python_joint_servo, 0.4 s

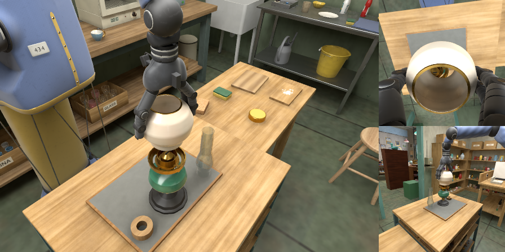R joints 133 25 -124 97 -71 37 86, 782 -135 316, -1 1 -100, 32 95 1, 141, tips 0 -84 178, 15 80 178, -15 80 179. Torso joints 679. Camera 1088 -573 746, -36 67 -65, 87 50 4
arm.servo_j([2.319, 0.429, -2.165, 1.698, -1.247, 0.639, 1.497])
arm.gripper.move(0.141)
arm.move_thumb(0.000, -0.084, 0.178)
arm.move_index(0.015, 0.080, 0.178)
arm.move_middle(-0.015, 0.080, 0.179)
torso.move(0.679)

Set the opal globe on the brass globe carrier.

arm.servo_j([2.301, 0.447, -2.202, 1.663, -1.245, 0.614, 1.434])
arm.gripper.move(0.126)
arm.move_thumb(0.000, -0.068, 0.181)
arm.move_index(0.015, 0.068, 0.181)
arm.move_middle(-0.015, 0.068, 0.181)
